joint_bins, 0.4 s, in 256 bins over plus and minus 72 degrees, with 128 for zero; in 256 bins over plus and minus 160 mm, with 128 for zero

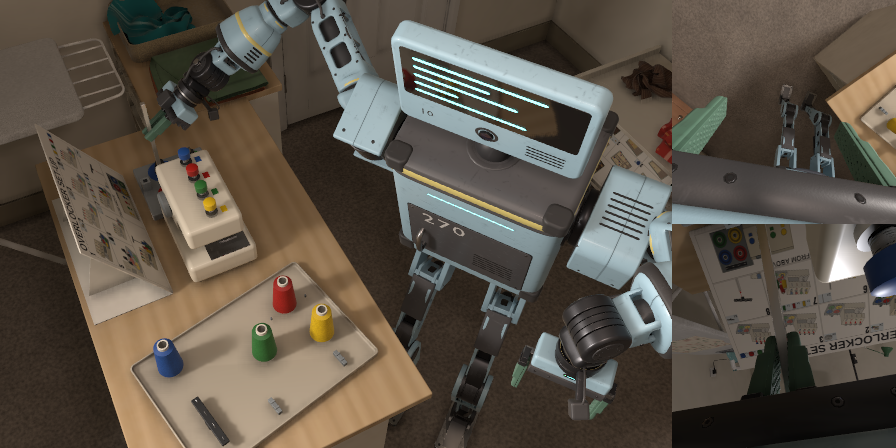R joints 74 139 -100 105 18 8 -93, 152 -779 257, 67 -44 -59, 55 83 0, 9. L joints -6 136 42 115 -49 79 -128, 388 254 406, 1 -1 -100, 7 -100 1, 110. Torso joints 469. Base. Camera 961 176 1430, -54 -30 -79, -50 87 1

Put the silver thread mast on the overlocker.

129 120 124 112 135 137 122 1 128 128 128 128 128 128 128 255 128 128 128 128
